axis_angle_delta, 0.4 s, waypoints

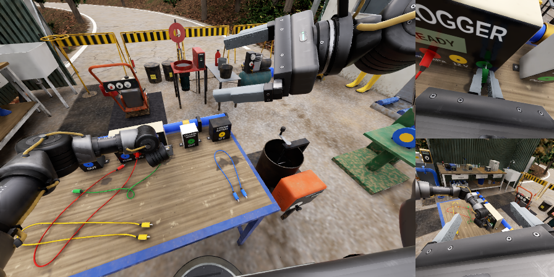R 389 -78 546, 41 87 -28, 87 -29 39, 110. L 647 157 58, 71 13 -70, 18 -98 0, 13. Base. Head -7 45. Camera 129 -11 640, 70 -9 -71, -13 -99 0

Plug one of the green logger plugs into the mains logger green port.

right position: 0.1 0.1 0.0; rotation: -0.71 0.71 0.02 0.1
left position: 0.2 0.4 -0.3; rotation: 0.16 -0.50 -0.85 0.4; gripper: 0.0
base: 0.0 0.0 0.0
